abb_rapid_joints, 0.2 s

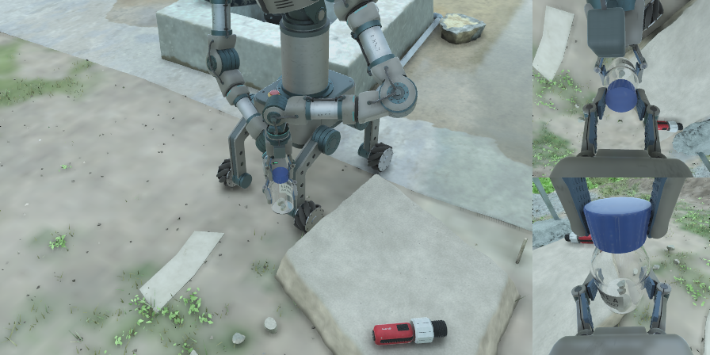R joints 43 -3 -84 58 -94 -24 119, 402 241 292, 57 77 -29, 80 -60 -1, 67. L joints 50 52 -58 121 44 -86 -76, 400 237 380, -1 1 -100, -72 69 1, 46. Torso joints 41. Base. Camera 1340 1121 1421, -55 -55 -63, -68 73 -5
T_ROB_R: MoveAbsJ [43.2,-2.7,-84.4,57.9,-94.4,-24.2,119.4], vmax, fine, tool0;
T_ROB_R: g_MoveTo 66.8;
T_ROB_L: MoveAbsJ [49.6,52.4,-57.7,120.7,43.9,-85.8,-75.6], vmax, fine, tool0;
T_ROB_L: g_MoveTo 45.6;
Set_torso [41.0];
Set_base [0.0,0.0,0.0];

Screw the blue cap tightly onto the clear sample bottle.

T_ROB_R: MoveAbsJ [43.5,-2.3,-84.2,58.7,-93.6,-22.0,117.1], vmax, fine, tool0;
T_ROB_R: g_MoveTo 96.0;
T_ROB_L: MoveAbsJ [49.8,52.5,-57.9,120.9,44.1,-85.4,-77.2], vmax, fine, tool0;
T_ROB_L: g_MoveTo 36.2;
Set_base [0.0,-0.1,0.0];
